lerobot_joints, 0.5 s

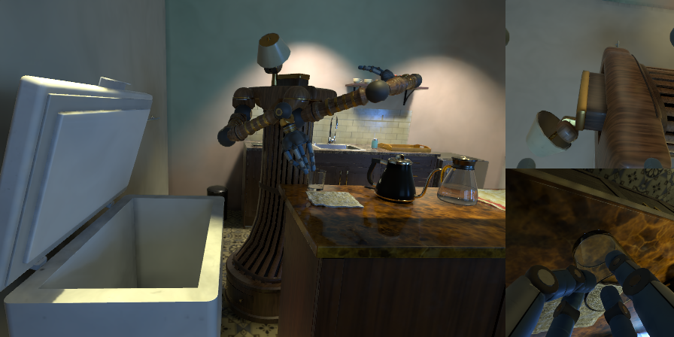R joints -36 72 -57 78 70 -91 -16, 307 532 1129, -22 38 -90, -45 78 44, 17, tips 0 -4 175, 32 5 190, -1 32 190, -26 3 188. L joints 101 109 82 82 160 -95 132, -395 374 1585, 19 -98 2, -77 -16 -62, 195, tips 0 110 179, 110 0 179, 0 -110 179, -110 0 179. Torso joints 366. Camera 1346 1368 1398, -64 -74 -21, -76 64 4
{"right_j1.pos": -35.7, "right_j2.pos": 71.6, "right_j3.pos": -57.3, "right_j4.pos": 77.9, "right_j5.pos": 70.3, "right_j6.pos": -90.7, "right_j7.pos": -16.3, "right_grip.pos": 9, "right_thumb_x.pos": 0.0, "right_thumb_y.pos": -4.4, "right_thumb_z.pos": 174.9, "right_index_x.pos": 31.9, "right_index_y.pos": 4.8, "right_index_z.pos": 189.9, "right_middle_x.pos": -0.8, "right_middle_y.pos": 31.9, "right_middle_z.pos": 189.6, "right_ring_x.pos": -25.8, "right_ring_y.pos": 3.2, "right_ring_z.pos": 188.3, "left_j1.pos": 101.2, "left_j2.pos": 109.5, "left_j3.pos": 82.3, "left_j4.pos": 81.6, "left_j5.pos": 159.7, "left_j6.pos": -94.7, "left_j7.pos": 131.7, "left_grip.pos": 100, "left_thumb_x.pos": 0.0, "left_thumb_y.pos": 109.8, "left_thumb_z.pos": 178.8, "left_index_x.pos": 109.8, "left_index_y.pos": 0.0, "left_index_z.pos": 178.8, "left_middle_x.pos": 0.0, "left_middle_y.pos": -109.7, "left_middle_z.pos": 178.8, "left_ring_x.pos": -109.7, "left_ring_y.pos": 0.0, "left_ring_z.pos": 178.8, "t1.pos": 365.7}

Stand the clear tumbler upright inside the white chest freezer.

{"right_j1.pos": -35.5, "right_j2.pos": 70.6, "right_j3.pos": -57.7, "right_j4.pos": 78.4, "right_j5.pos": 69.6, "right_j6.pos": -90.2, "right_j7.pos": -16.5, "right_grip.pos": 8, "right_thumb_x.pos": 0.0, "right_thumb_y.pos": -4.3, "right_thumb_z.pos": 174.9, "right_index_x.pos": 31.8, "right_index_y.pos": 4.7, "right_index_z.pos": 189.9, "right_middle_x.pos": -0.8, "right_middle_y.pos": 32.2, "right_middle_z.pos": 189.3, "right_ring_x.pos": -26.0, "right_ring_y.pos": 3.3, "right_ring_z.pos": 188.3, "left_j1.pos": 101.2, "left_j2.pos": 109.5, "left_j3.pos": 82.3, "left_j4.pos": 81.6, "left_j5.pos": 159.7, "left_j6.pos": -94.7, "left_j7.pos": 131.7, "left_grip.pos": 100, "left_thumb_x.pos": 0.0, "left_thumb_y.pos": 109.8, "left_thumb_z.pos": 178.8, "left_index_x.pos": 109.8, "left_index_y.pos": 0.0, "left_index_z.pos": 178.8, "left_middle_x.pos": 0.0, "left_middle_y.pos": -109.7, "left_middle_z.pos": 178.8, "left_ring_x.pos": -109.7, "left_ring_y.pos": 0.0, "left_ring_z.pos": 178.8, "t1.pos": 365.8}
